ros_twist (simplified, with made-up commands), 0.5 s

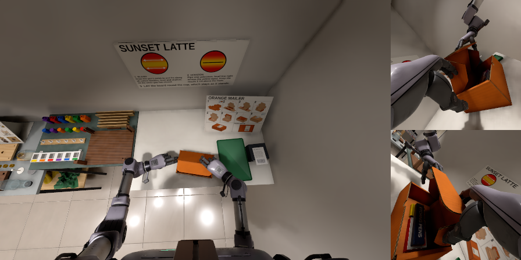R 320 -76 152, 48 26 -84, 49 72 50, 82, tips 15 -2 124, 25 96 125, 5 95 126, -11 40 66, -27 37 59. L 342 140 107, 28 -65 -71, -13 70 -70, 70, tips 15 -4 125, 24 -90 125, 5 -89 126, -11 -40 66, -27 -38 60. Base. Camera 216 -1 976, 36 -1 -93, -2 -100 0

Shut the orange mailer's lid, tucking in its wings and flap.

right_twist: {linear: {x: -0.029, y: -0.001, z: -0.044}, angular: {x: -0.03, y: -0.26, z: -0.04}}
right_gripper: {position: 0.081}
right_thumb: {thumb_x: 0.000, thumb_y: 0.000, thumb_z: 0.000}
right_index: {index_x: 0.000, index_y: 0.000, index_z: 0.000}
right_middle: {middle_x: 0.000, middle_y: 0.000, middle_z: 0.000}
right_ring: {ring_x: 0.000, ring_y: 0.000, ring_z: 0.000}
right_little: {little_x: 0.000, little_y: 0.000, little_z: 0.000}
left_twist: {linear: {x: -0.022, y: 0.007, z: -0.042}, angular: {x: -0.02, y: -0.09, z: 0.00}}
left_gripper: {position: 0.070}
left_thumb: {thumb_x: 0.000, thumb_y: 0.000, thumb_z: 0.000}
left_index: {index_x: 0.001, index_y: 0.003, index_z: 0.001}
left_middle: {middle_x: 0.000, middle_y: 0.000, middle_z: 0.000}
left_ring: {ring_x: 0.000, ring_y: 0.000, ring_z: 0.000}
left_little: {little_x: 0.000, little_y: 0.000, little_z: 0.000}
cmd_vel: {linear: {x: 0.000, y: 0.000}, angular: {z: 0.000}}
